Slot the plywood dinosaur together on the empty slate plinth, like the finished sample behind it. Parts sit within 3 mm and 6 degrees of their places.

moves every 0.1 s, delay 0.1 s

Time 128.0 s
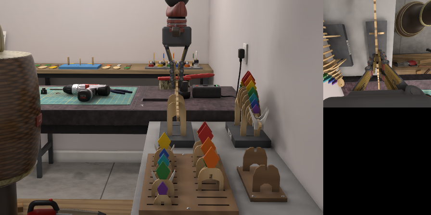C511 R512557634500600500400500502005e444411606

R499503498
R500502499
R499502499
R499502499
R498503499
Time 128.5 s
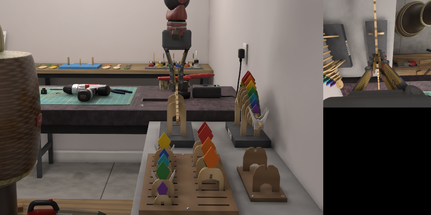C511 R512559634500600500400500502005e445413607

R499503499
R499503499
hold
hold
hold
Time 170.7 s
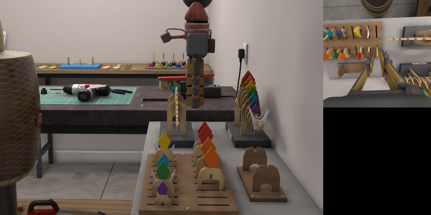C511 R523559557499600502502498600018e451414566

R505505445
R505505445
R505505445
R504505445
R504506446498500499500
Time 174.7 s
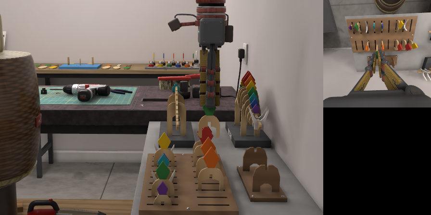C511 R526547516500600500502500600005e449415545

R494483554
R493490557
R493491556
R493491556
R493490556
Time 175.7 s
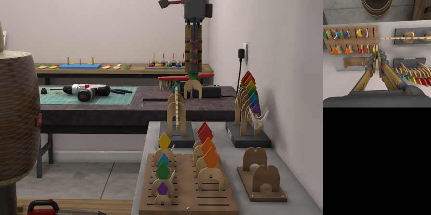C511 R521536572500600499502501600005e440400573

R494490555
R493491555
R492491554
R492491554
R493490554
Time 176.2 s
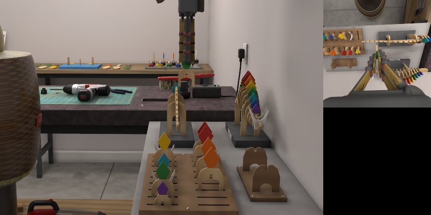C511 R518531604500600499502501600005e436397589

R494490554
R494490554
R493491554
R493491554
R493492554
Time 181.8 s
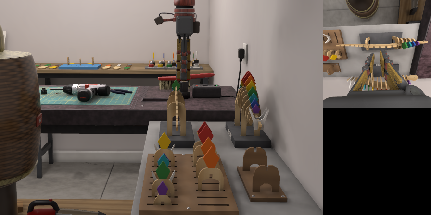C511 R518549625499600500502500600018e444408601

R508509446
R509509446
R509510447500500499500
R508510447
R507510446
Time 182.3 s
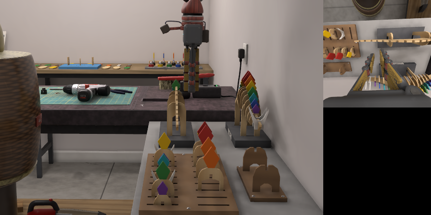C511 R523555598499600500502500600018e449411587

R508509446
R508510447
R507513451
R506516458
R503518473
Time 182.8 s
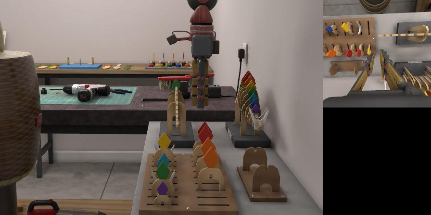C511 R527562569500600501502499600018e455417571

R501517487
R499511497
hold
hold
hold
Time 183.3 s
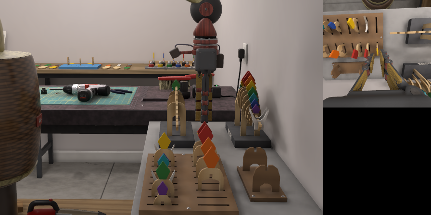C511 R528568563500600500502500600018e457421569

hold
hold
hold
R499499500
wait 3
R499505500
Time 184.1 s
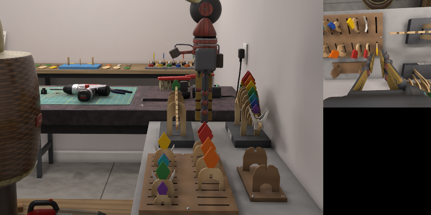C511 R528568564500600500502500600018e457421570

R499511500
R499517500
R500516499
R499511499
hold
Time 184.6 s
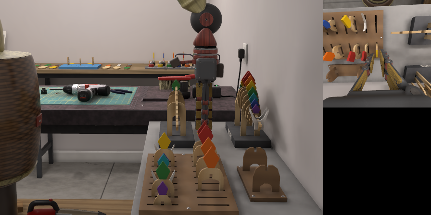C511 R529576564500600500502500600018e460425569

hold
R498497500500500500482
hold
hold
hold
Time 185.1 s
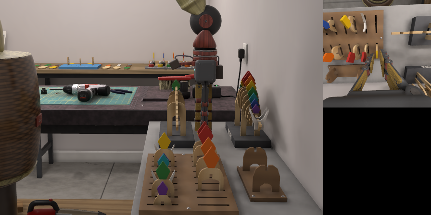C511 R528576564500600500502500600015e460426569

hold
hold
hold
hold
R499497499
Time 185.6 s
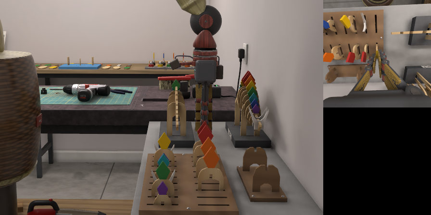C511 R528576564500600500502500600005e460426569

R499489499
R499478500
R499464500
R498454502
R497449509
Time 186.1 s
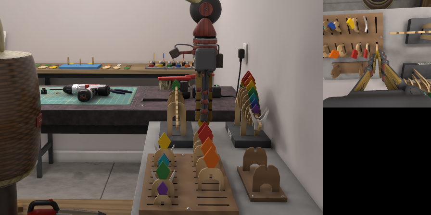C511 R528563564500600500502500600005e455418570

R495452519
R493460532
R491469543
R491476549
R490480550
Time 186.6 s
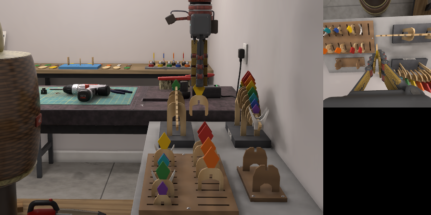C511 R525545581500600499502501600005e445406579

R489481550
R489480549
R489480549
R489480549
R489481550
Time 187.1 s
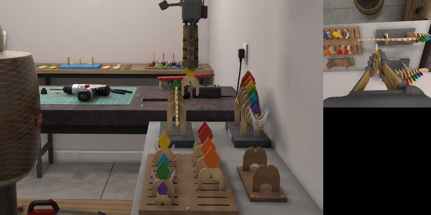C511 R521536605500600499502501600005e440401589

R490480550
R490480549
R489481549
R489482549
R489486549
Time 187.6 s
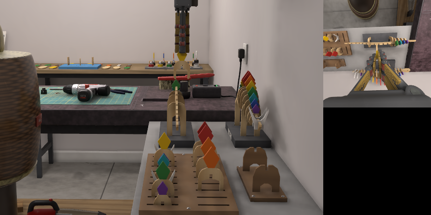C511 R516527631500600499502501600005e434398600

R490503543
R492523534
R496539519
R498543506
R499536498
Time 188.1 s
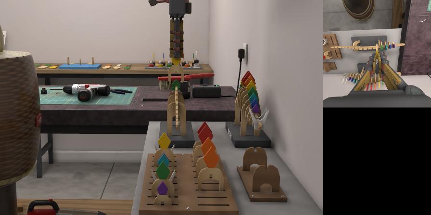C511 R513538650499600499502501600005e437406611

R498524496
R498510498
R498503499
hold
R499499499
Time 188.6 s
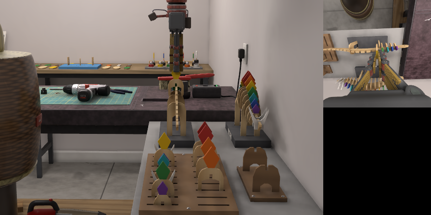C511 R512545649500600500502500600005e440409612

hold
hold
R499498498
R498497497
hold
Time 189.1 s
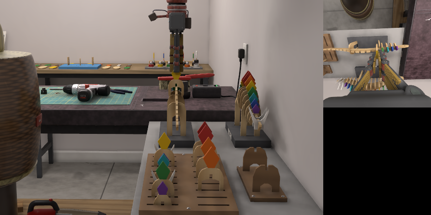C511 R513546649500600500502500600005e440409612

hold
R499499499
Re507500503
hold
hold
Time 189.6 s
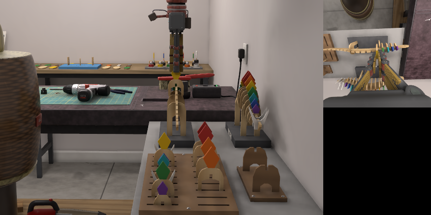C511 R512546649500600500502500600005e440408612

R499499499
R499501499
R499504499
R500505499
R499505499
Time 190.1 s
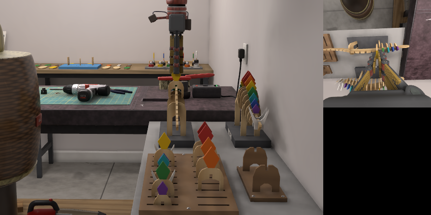C511 R513547649500600500502500600005e441409613

R499505499
R498505499
R498504499
R498504499
R499504499
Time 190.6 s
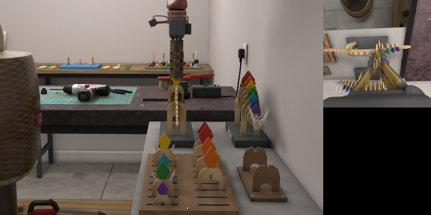C511 R513550649500600500502500600005e442411613

R499502499
hold
hold
hold
hold
R499501498
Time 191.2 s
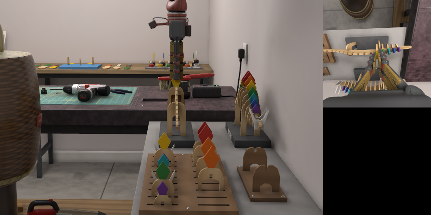C511 R513552649500600500502500600005e442412613

R499503498500500500510
R499502499500500500507
R499499499
hold
hold
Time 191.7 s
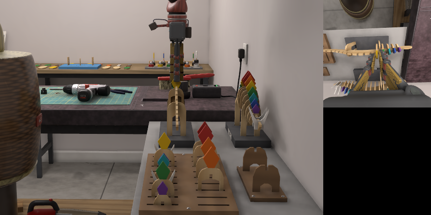C511 R513553649500600500502500600013e443412614

hold
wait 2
R499489499
R499479497
R500471489
R501473476500500500505
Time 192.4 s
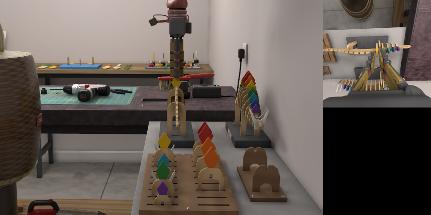C511 R513547647500600500502500600013e440408612

R504484461
R505498450
R506506445
R506507445
R505506446500500500500
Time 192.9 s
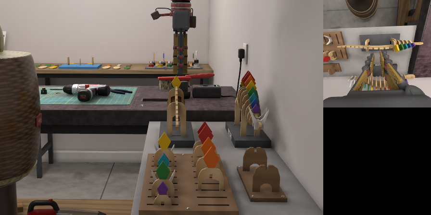C511 R516545623499600500502500600018e441405599

R505505446
R505505445
R505507444
R505507444
R505506445
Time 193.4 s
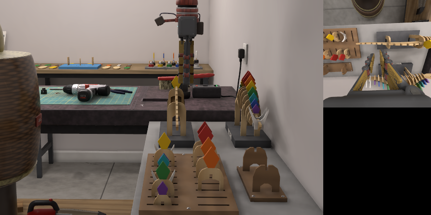C511 R519549595499600501502499600018e445406586

R506505445
R506506445
R506506445
R505506445
R506506445
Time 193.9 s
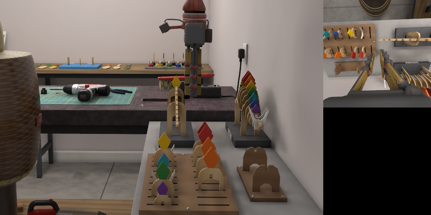C511 R522553567499600501502499600018e448409571

R506506446
R505507446
R505506446
R505506445
R506506446
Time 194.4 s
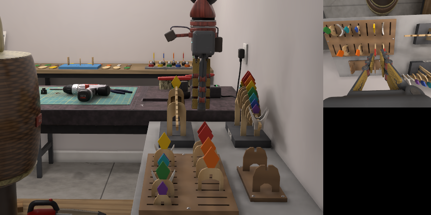C511 R525557542499600501502499600018e451414560

R505510450
R504513458
R502516474
R500516491
R499510501
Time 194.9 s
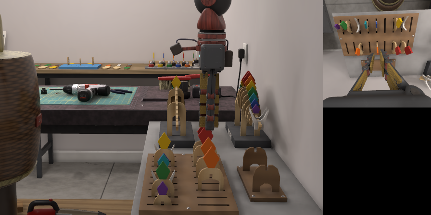C511 R527565520499600501502499600018e455423546

R499502503
hold
hold
hold
hold
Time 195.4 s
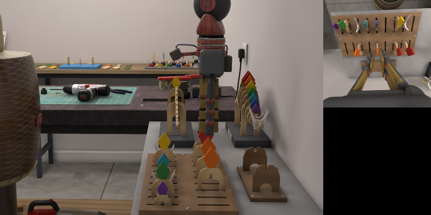C511 R527566521499600500502500600018e455424546

R499499502
R499498504
hold
R499498502
hold
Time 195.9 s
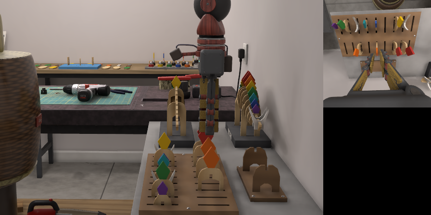C511 R527566522499600500502500600018e456424547

hold
R499504501
R498511501
R498517501
R499516501
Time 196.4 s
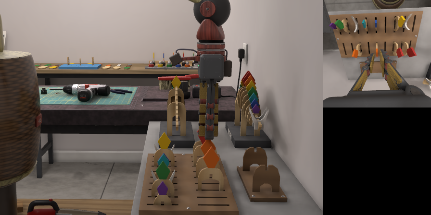C511 R527571522499600501502499600018e457427546

R499510501
hold
hold
R498497501500500499482
hold
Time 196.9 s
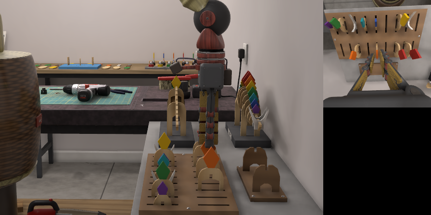C511 R527574522499600501502500600018e458429546

R499498501
hold
hold
hold
hold
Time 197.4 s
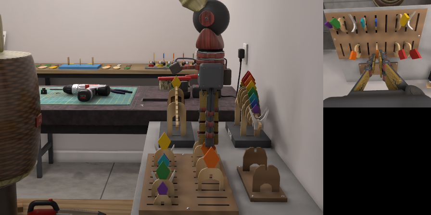C511 R527574522500600501502499600006e458428546

hold
hold
hold
R499497501
R499488501
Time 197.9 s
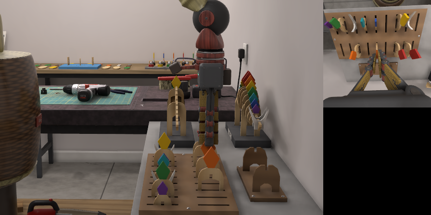C511 R527574522500600501502499600005e458428546

R499477501
R499462501
R498452502
R498445505
R498446512
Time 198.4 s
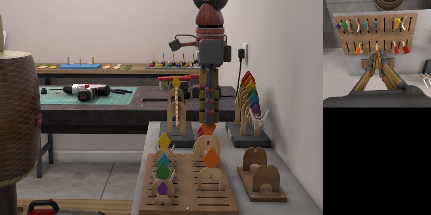C511 R527555522501600500502500600005e451416549

R496454526
R494464540
R493475550500500501500
R493482554
R492487555
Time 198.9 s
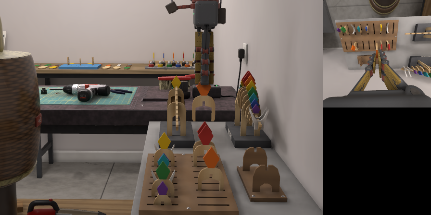C511 R525539539500600500502500600005e444406558

R492487555
R491487555
R491487554
R492488554
R493487554
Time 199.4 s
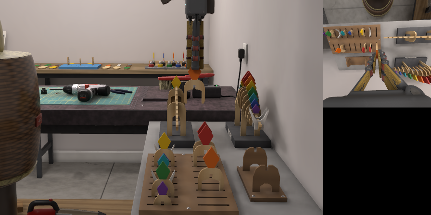C511 R521532570500600500502500600005e438398574

R492487554
R492486554
R492487554
R491488553
R492487553
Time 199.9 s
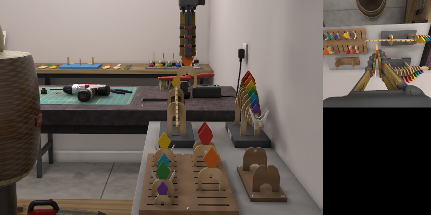C511 R518527596500600499502501600005e434396584

R492486553
R492486553
R492487553
R492488553
R492493552
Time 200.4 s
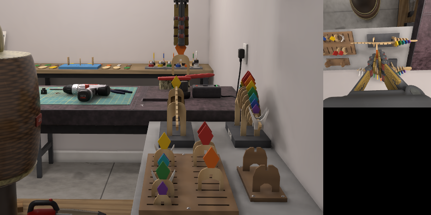C511 R514521627500600499502501600005e430395598

R493509546
R494527536
R496541520
R498545506
R499538498
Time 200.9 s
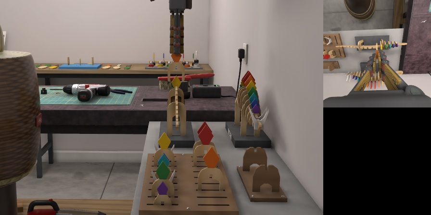C511 R512535644499600499502501600005e436403608

R499525497
R498511498
hold
hold
hold
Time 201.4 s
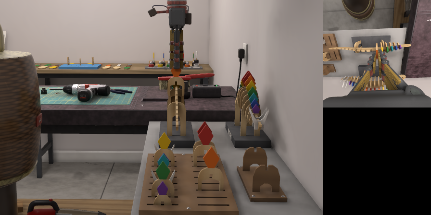C511 R512542644500600500502500600005e438405609

hold
Re509502503
hold
hold
R499501498
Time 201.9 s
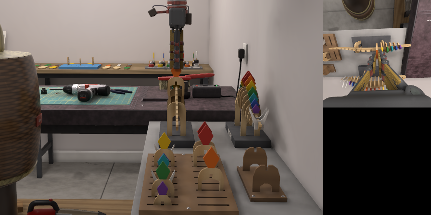C511 R512542643500600500502500600005e439405609

R499503497
R499505497
R499504498
R499504498
R499504499
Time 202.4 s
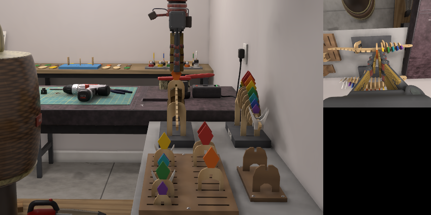C511 R513545643500600500502500600005e440406609

R499505499
R498505499
R498505498
R499504498
R499502499
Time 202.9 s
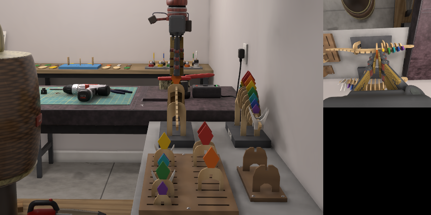C511 R512548643500600500502500600005e441408609

hold
hold
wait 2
R499498498
R498498497
R498497497
